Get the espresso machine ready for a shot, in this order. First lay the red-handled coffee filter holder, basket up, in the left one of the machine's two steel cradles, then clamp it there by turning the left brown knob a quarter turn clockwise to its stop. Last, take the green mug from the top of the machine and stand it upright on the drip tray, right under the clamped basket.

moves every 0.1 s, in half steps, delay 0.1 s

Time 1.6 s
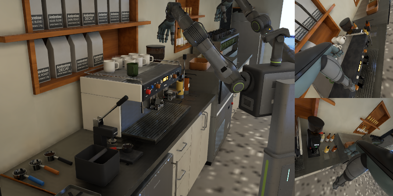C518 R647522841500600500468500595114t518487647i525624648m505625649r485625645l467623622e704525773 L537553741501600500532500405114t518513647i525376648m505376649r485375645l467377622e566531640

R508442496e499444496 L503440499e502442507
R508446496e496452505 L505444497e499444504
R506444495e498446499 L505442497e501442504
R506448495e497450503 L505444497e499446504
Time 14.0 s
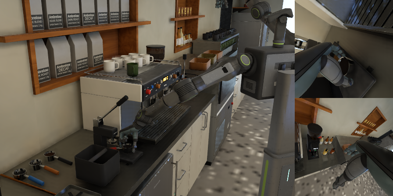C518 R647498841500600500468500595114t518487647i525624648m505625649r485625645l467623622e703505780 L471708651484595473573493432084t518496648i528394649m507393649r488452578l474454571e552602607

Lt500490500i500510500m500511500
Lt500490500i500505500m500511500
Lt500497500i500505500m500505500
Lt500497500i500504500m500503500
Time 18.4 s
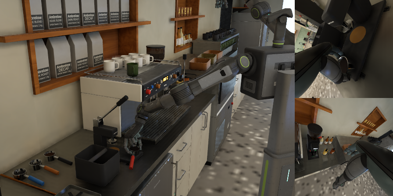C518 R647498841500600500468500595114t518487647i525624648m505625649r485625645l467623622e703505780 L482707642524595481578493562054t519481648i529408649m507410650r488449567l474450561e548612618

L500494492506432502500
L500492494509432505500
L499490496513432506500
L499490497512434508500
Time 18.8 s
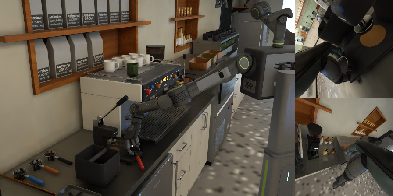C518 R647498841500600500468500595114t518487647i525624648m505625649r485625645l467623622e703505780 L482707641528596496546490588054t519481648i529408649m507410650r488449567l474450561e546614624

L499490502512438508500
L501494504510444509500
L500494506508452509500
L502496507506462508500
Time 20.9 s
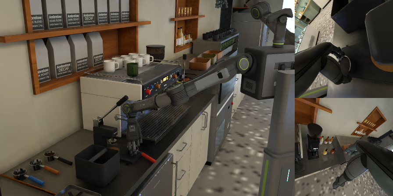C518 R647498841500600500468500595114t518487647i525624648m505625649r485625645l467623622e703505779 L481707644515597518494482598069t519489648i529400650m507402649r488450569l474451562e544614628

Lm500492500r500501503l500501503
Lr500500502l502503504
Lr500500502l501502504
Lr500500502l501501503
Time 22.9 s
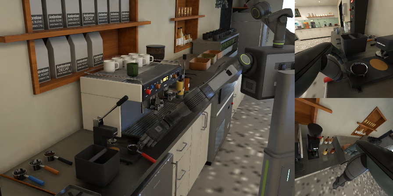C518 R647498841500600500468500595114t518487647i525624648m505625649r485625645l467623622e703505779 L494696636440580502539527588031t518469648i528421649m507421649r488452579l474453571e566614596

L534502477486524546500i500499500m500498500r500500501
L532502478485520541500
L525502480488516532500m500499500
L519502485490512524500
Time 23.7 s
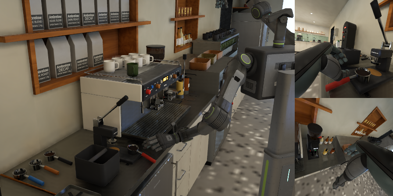C518 R647499841500600500468500595114t518487647i525624648m505625649r485625645l467623622e703505779 L501695632416553509541552575030t518468648i528421649m508420649r489452578l475453571e591633588

hold
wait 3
L501500498
hold
hold
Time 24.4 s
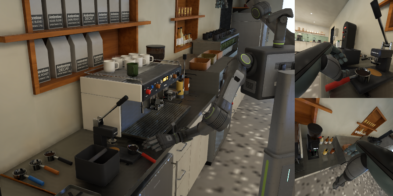C518 R647499841500600500468500595114t518487647i525624648m505625649r485625645l467623622e703505779 L500695632416553508541553575030t518468648i528421649m508420649r489452578l475453571e591633588

hold
L502500501t500499500i500499500
L495512509t500498500
L487526521501498503500t500494499i500502500m500502499r500500498l500500499
L480538530t500499500i500499500m500499500r499500500l500501500
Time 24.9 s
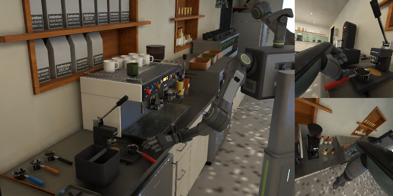C518 R647498841500600500468500595114t518487647i525624648m505625649r485625645l467623622e703505779 L499697633416553508540553575027t518466648i528420649m508420649r489452578l475453571e591636590

L476544530t500502500i500501500m500501500r500500501
L477542520500498500500r500500501l500500501
L479538508
L482530497
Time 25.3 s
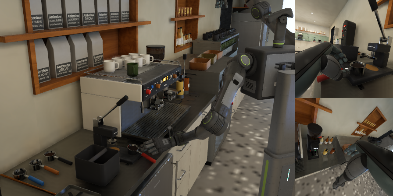C518 R647499841500600500468500595114t518487647i525624648m505625649r485625645l467623622e703505779 L495705637415552507539553576028t518467648i528421649m508421649r488452579l475454571e590643596

L486524491
L492516491
hold
hold
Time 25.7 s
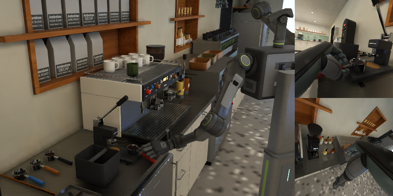C518 R648498841500600500468500595114t518487647i525624648m505625649r485625645l467623622e703505779 L493709636415552507539553576026t519465647i528421649m508421649r488452579l475454571e590647599

Lt498501501m500501501
Lt498498501i500504501m500504501
Li500504500m500505500
Lt499498501i500505500m500506500
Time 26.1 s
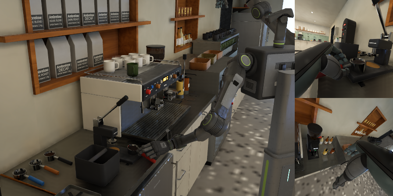C518 R647499841500600500468500595114t518487647i525624648m505625649r485625645l467623622e703505779 L493709636415553507539552576019t519461648i528424649m508425649r488452579l475454571e590647599

Lt499498501i500506500m500506500
Lt499502500m500506500
Lt499503500i500506500m500505500
Lt500495499i500502499m500503499l500500499
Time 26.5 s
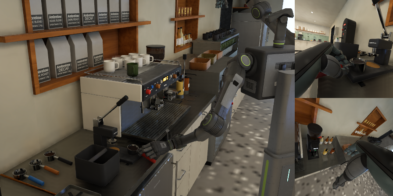C518 R647499841500600500468500595114t518487647i525624648m505625649r485625645l467623622e703505779 L493709636415553507539552576011t519460648i528430650m508431650r488452579l475454571e590647599

Lt501485495i499506497m499506496r500499497l500500497
Lt502475491i498510495m499510494r500500496l501500497
Lt502475491i498511496l501499497
L503496499t503476491i497512496m499510495r500500497l501499497
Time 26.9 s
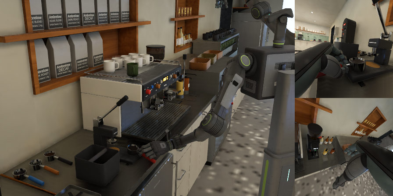C518 R647499841500600500468500595114t518487647i525624648m505625649r485625645l467623622e703505779 L492709636415553507539552576006t518456647i528431648m507433648r488452575l475453568e590647599

Lt503475490i497513495r500500497l501499497
Lt502483494i498510497m500508497r500500497l501499497
Lt502486495i499509497m500506497r500499497l500500497
Li499508497r500499497l500500497
L503494499t502487495m500505497r499499497
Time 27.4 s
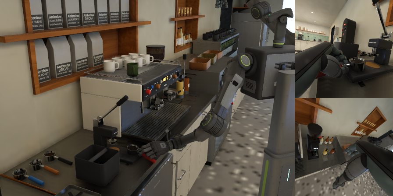C518 R647498841500600500468500595114t518487647i525624648m505625649r485625645l467623622e703505779 L492709636415552507539552576007t518456647i528431649m507433649r489452571l475452564e590647599

L504480501t502487496r499499497l500499498
L506462506499500497500i499507498
L515438519495500494500t503483494i499508497m500506497r500498498l500499499
L525422535493500489500t503480493i498508497m500506497l500499499
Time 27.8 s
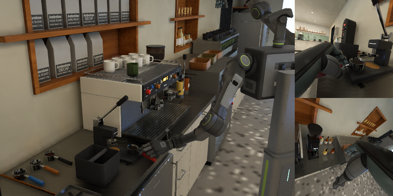C518 R647498841500600500468500595114t518487647i525624648m505625649r485625645l467623622e703505779 L493706637416553507539552576007t518458647i528432648m507433648r488451568l474451561e588643597

L538416554491504487500t503478492i498509497m499507497
L548418567491506489500t504477491m499508496
L561428580494510492500i498510496
L570434586495512494500t504479492
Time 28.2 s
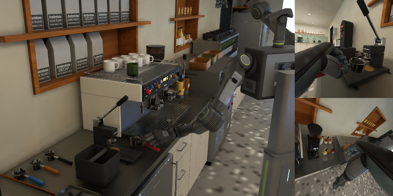C518 R647498841500600500468500595114t518487647i525624648m505625649r485625645l467623622e703505779 L498694645419559506544553573006t517457647i528431649m507433648r488449567l474450560e585637595

L574440592495514494500
L574440594495512494500
L574440594497510495500
L574438594497508497500
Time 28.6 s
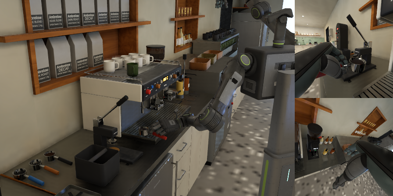C518 R647498841500600500468500595114t518487647i525624648m505625649r485625645l467623622e703505779 L512683662423563509552553567006t518457647i527432648m507433648r488449567l474450560e587642597

L575440595499506497500
L575440596499504497500
L575440596499502497500
L573438596499500497500
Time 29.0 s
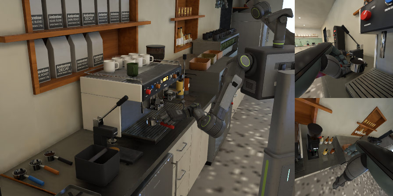C518 R647498841500600500468500595114t518487647i525624648m505625649r485625645l467623622e703505779 L523674677425565510555553565006t518457647i527431648m507433648r488449567l474450560e591652604

L573438596499498497500
L570440597499496497500
L564448599499496497500
L555456601498496499500
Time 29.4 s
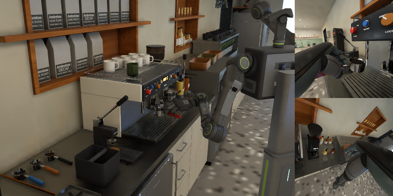C518 R647498841500600500468500595114t518487647i525624648m505625649r485625645l467623622e703505779 L537663696427567508555552565006t518457647i527431648m507433648r488449567l474450560e602675634

L539470598498496499500
L526482592498498499500i499510497m500507497
L513490581498498499500
L509494566
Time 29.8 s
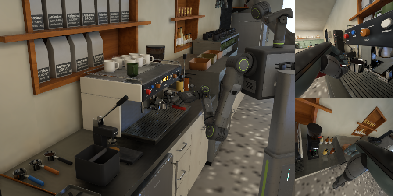C518 R647499841500600500468500595114t518487647i525624648m505625649r485625645l467623622e703505779 L543658713427568505554553565006t518457647i528431649m507433648r488449567l474450560e610684659

L504494541
L505496518t504480493i498509497m499507497
hold
Lt504482494m499506497
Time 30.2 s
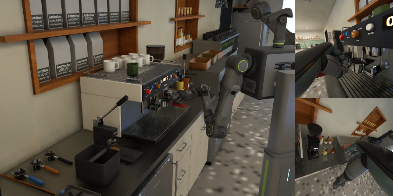C518 R647498841500600500468500595114t518487647i525624648m505625649r485625645l467623622e703505779 L543658720427568505554553565006t518457647i528431649m507433649r488449567l474450560e611685665

hold
L502496501t504483494i499508497m500505497
L486500506504506499500
L469502511506512500500
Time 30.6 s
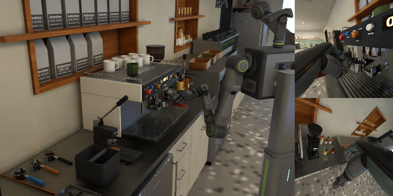C518 R647498841500600500468500595114t518487647i525624648m505625649r485625645l467623622e703505779 L543658720427568505554553565007t518457647i528431649m507433648r488449567l474450560e611685665

L456504514508514500500
L455504516506512500500
L461502517
L467502517502502501500
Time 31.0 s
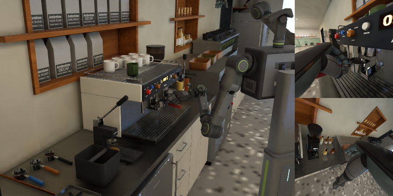C518 R647498841500600500468500595114t518487647i525624648m505625649r485625645l467623622e703505779 L535660724428568513559550563007t518457647i528431649m507433648r488449567l474450560e599681660

L474504517501498503500
L477506514503498503500
L480508511505498506500
L482508505506498506500
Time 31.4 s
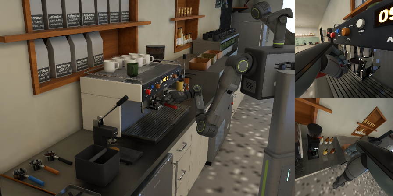C518 R647499841500600500468500595114t518487647i525624648m505625649r485625645l467623622e703505779 L530662727427567514558550564007t518457647i528431649m507433648r488449567l474450560e595679661

L491512501508498509500
L498512499509500511500t503482494i498509497
L504508499
L504502499503500505500
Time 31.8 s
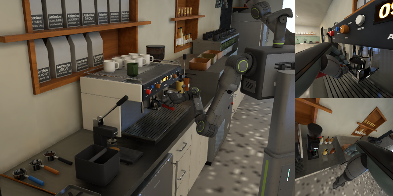C518 R647498841500600500468500595114t518487647i525624648m505625649r485625645l467623622e703505779 L527664728423562516555550567006t518457647i528431649m507433648r488449567l474450560e597680659

hold
hold
hold
Lt503487495i499507497m500504498
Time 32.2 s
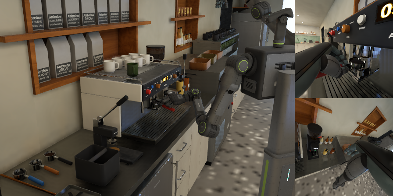C518 R647498841500600500468500595114t518487647i525624648m505625649r485625645l467623622e703505779 L527664728423561516554550567006t518456647i528431649m507433648r488449567l474450560e597680659

L503500499t501496498i500502499m500501499
Lt500501500i500499500m500499500
L506500500
L511502497
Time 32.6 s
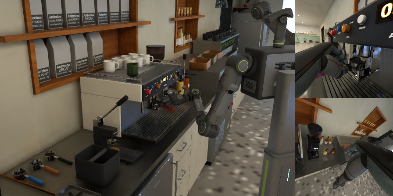C518 R647498841500600500468500595114t518487647i525624648m505625649r485625645l467623622e703505779 L527665727423561517554550567009t519457647i528429649m507431649r488449567l474450560e598680659

L521504494t500502500i500499500m500500499
L537508482501500503500t500503500i500497500m500498499
L553512470503502505500t500507500i500493500m500493499r500501502l500502502
L564522457503504509500t499510500i500491500m500490499r500501505l500501504
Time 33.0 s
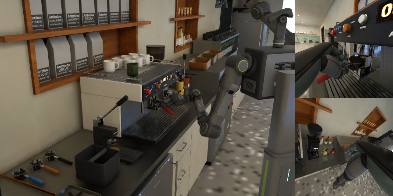C518 R647499841500600500468500595114t518487647i525624648m505625649r485625645l467623622e703505779 L531666726422561517554550567016t520461647i528428649m508426649r488449567l474450560e606682657

L566528449504506514500t498512500i500489500m500487499r500504506l501503505
L561530452505506516500m500492501r500502507l501501506
L550528459506506514500m500497501r500501505
L533518475m500501501r500499504l500500503
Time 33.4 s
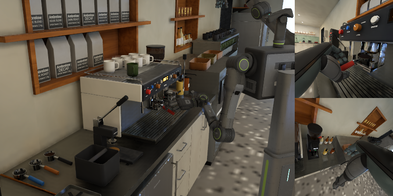C518 R648498841500600500468500595114t518487647i525624648m505625649r485625645l467623622e703505779 L540670719419555520553552567039t518472647i528416649m508414648r488453574l474453566e622685649

Lr500500502l500500502
Lr500500502l500500502
Ll501500502
hold
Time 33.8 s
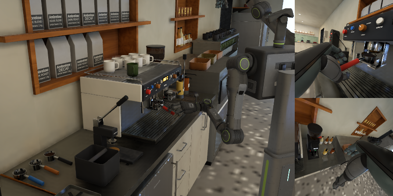C518 R647499841500600500468500595114t518487647i525624648m505625649r485625645l467623622e703505779 L544672716418552522552553567040t517474647i528415649m507415649r488452578l474453570e631684645

L503498497499498502500i500501501m500502500
L505500497503492505500i500499500m500501499
L504502499506486508500t501494499i500503499m500503499r500500499l500500499
L504504501510482509500t500500501i500502500m500501500r500500501l500501500
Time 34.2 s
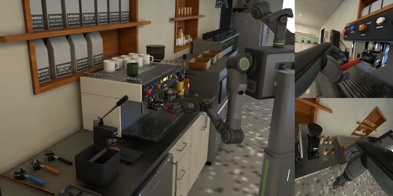C518 R647498841500600500468500595114t518487647i525624648m505625649r485625645l467623622e703505779 L544672716416550521549553569040t517474647i528415649m507417649r488452578l475453571e631685647

L504504501510482509500i500499500m500499500r500500501l500501500
Lt500495500i500503500m500502500r500500499l500500499
Lt500498500i500501500m500500501r500499500l500499500
Lt501496499i500502500m500501500r500500499
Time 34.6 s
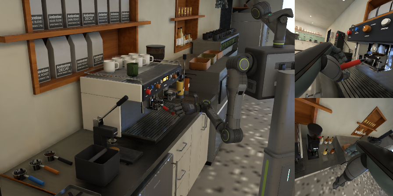C518 R647499841500600500468500595114t518487647i525624648m505625649r485625645l467623622e703505779 L544673716412546515540552575034t518470648i528418649m507418649r488452578l475454570e632686651

Lt500499500m500501500r500500501
Lt500496500i500504500m500505500
Lt500493500i500507500m500508500
Lt500490500i500510500m500510500
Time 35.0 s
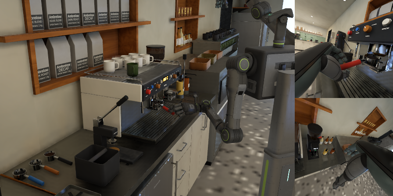C518 R647498841500600500468500595114t518487647i525624648m505625649r485625645l467623622e703505779 L544673716412546515540552575028t518467648i528421649m507421649r488452579l474453571e632686651

Lt500497500i500505500m500505500
Lt500503500i501500500m500505500
Lt501490497i499505498m500505498r500500498l501500499
Lt502477492i498511496m499509495r500500496l501500497
Lt502476492i498511496m499509494
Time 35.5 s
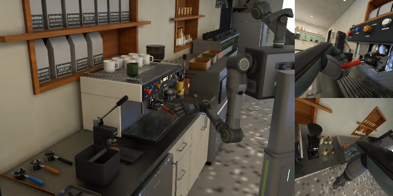C518 R647498841500600500468500595114t518487647i525624648m505625649r485625645l467623622e703505779 L544673716412546515540552575018t518463648i529427649m508429649r488452578l475453571e632686651

Lt502479493m499510495r500500496l501500497
L503498499500498500500t502478493i498511497r500500497l501500497
Lm500511495r500500497
Lt502477492i498512496r500500497l500500497
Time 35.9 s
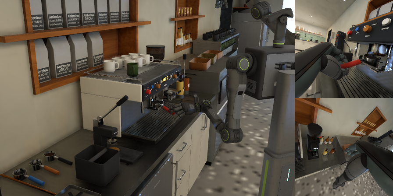C518 R647498841500600500468500595114t518487647i525624648m505625649r485625645l467623622e703505779 L544673716412546515540552576015t518461647i528427649m507428649r489452573l475453566e631686651

Lr500499497
L503496499r499499497l500499497
L503486503496498492500
L501474509490494484500r499499498l500499498
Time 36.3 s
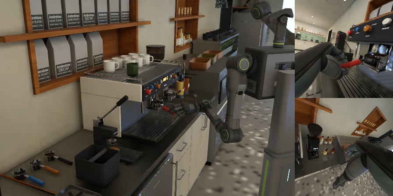C518 R647498841500600500468500595114t518487647i525624648m505625649r485625645l467623622e703505779 L544673716412546514539552576015t518461647i528427649m507429649r488452569l475452563e631686652

L500460515485490474500t502476491i498512496m499512495r500499498
L496452520482488469500t502474490i498514495m499513494r500498498l500499499
L489456522484490470500l500499499
L482464524487492475500r500498499
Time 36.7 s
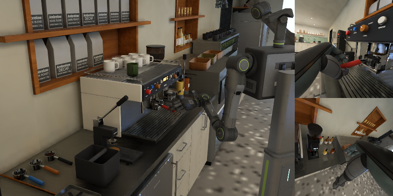C518 R647498841500600500468500595114t518487647i525624648m505625649r485625645l467623622e703505779 L544668718418557507543552574015t518461647i528427649m507429649r488451567l474451561e624686659

L475478521493496483500
L469488520
L470498516502500501500t502475491i498513496m500512495
L476504511503500505500
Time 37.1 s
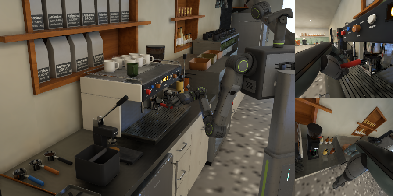C518 R647498841500600500468500595114t518487647i525624648m505625649r485625645l467623622e703505779 L539665722426567501547550573015t518461647i528427649m507429649r488449567l474451561e607684668

L487504507
Lt502477492i498512496
Lt502478492m499512494
Lt501479493
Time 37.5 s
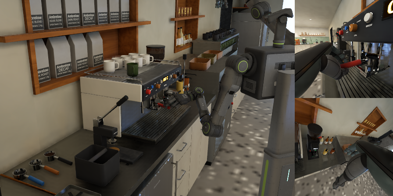C518 R647498841500600500468500595114t518487647i525624648m505625649r485625645l467623622e703505779 L536666724424565502545550573015t518460647i528427649m508428649r488449567l474451561e606683668

L503498499i498511496m499511495
Lt501484495i499509497m500508496
Lt500495499i500503499m500503499
Lt501500500i500499500m500499500
Lt500500499
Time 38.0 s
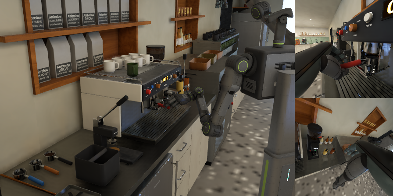C518 R647498841500600500468500595114t518487647i525624648m505625649r485625645l467623622e703505779 L536666724424565502545550573016t518462648i529427649m508428650r488449567l474451561e606683668

Lt500500499i500499500m500499500
Lt500500499i500499500m500499500
Lt500502500i500497500m500497500
Lt500507501i500494500m500493500r500501502l500502502
Lt500510501i500492500m500491499r500501505l500501504
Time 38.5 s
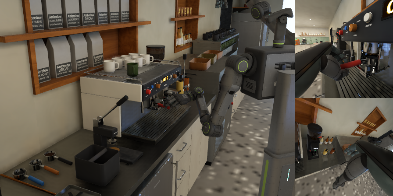C518 R647498841500600500468500595114t518487647i525624648m505625649r485625645l467623622e703505779 L536666724424565502545551573022t518464647i528424649m507424650r488449567l474451561e606683668

Lt500507500r500504506l501503505
Lt500503500r500502507l501501506
Lr500500505
L503494499502500501500t500501500i500498500m500499500r500499504l500499503
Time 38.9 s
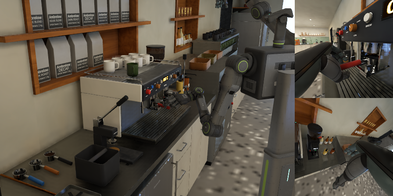C518 R647498841500600500468500595114t518487647i525624648m505625649r485625645l467623622e703505779 L536666724424565502545551573038t518472648i528417649m508416649r489452575l474453567e606683668

L508478502505504506500t500502500m500498500l500500502
L513460504507508513500r500500502
L516442501512514521500t500503500i500497500m500497500l501500501
L513432491518518529500l501500501
